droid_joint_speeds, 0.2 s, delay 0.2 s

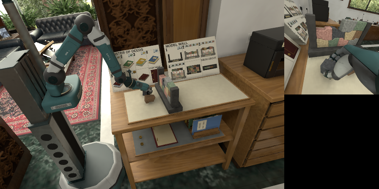R joints 1 39 127 -34 47, 587 25 48, 32 43 -84, 80 -59 0, 32, tips 16 20 124, 24 68 125, 6 66 125. Torso joints 650. Base. Camera 411 -934 733, 12 80 -59, 97 -22 -11

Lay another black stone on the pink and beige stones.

[-0.03, -0.03, -0.20, 0.46, -0.77, 0.83, 0.000, 0.000, 0.000, 0.000, 0.000, 0.000, 0.000, 0.000, 0.000, 0.000, 0.000, 0.000, 0.00]
